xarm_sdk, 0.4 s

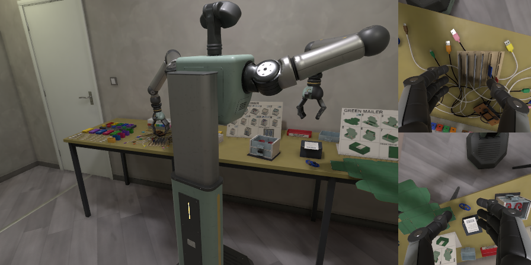R 400 -328 329, -1 0 -100, 0 100 0, 48, tips 0 -34 145, 23 31 147, 0 32 147, -23 32 147. L 325 666 106, 4 -7 -100, -41 91 -8, 73, tips 0 53 146, 23 -39 147, 0 -39 147, -23 -39 147. Base. Camera -846 -594 659, 75 58 -32, 60 -80 -4
right.set_servo_cartesian([399.8, -327.9, 328.7, 179.9, -0.4, -179.8])
right.set_gripper_position(322)
right.move_thumb(0.0, -33.5, 145.2)
right.move_index(23.0, 31.4, 146.6)
right.move_middle(0.0, 32.0, 146.9)
right.move_ring(-23.0, 31.7, 146.6)
left.set_servo_cartesian([325.1, 666.0, 106.4, -175.5, 0.7, -155.8])
left.set_gripper_position(495)
left.move_thumb(0.0, 52.6, 145.5)
left.move_index(23.0, -38.6, 147.1)
left.move_middle(0.0, -38.6, 147.1)
left.move_ring(-23.0, -38.6, 147.1)
base.move(0.0, 0.0, 0.0)

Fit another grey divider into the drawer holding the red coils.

right.set_servo_cartesian([400.3, -327.4, 329.5, 179.9, -0.5, -179.8])
right.set_gripper_position(320)
right.move_thumb(0.0, -34.1, 145.1)
right.move_index(23.0, 31.6, 146.2)
right.move_middle(0.0, 32.3, 146.9)
right.move_ring(-23.0, 31.2, 146.6)
left.set_servo_cartesian([312.0, 719.4, 69.0, -174.9, 0.5, -151.5])
left.set_gripper_position(276)
left.move_thumb(0.0, 36.5, 145.4)
left.move_index(23.0, -20.1, 146.9)
left.move_middle(0.0, -20.1, 146.9)
left.move_ring(-23.0, -20.1, 146.9)
base.move(0.1, 0.1, 0.0)
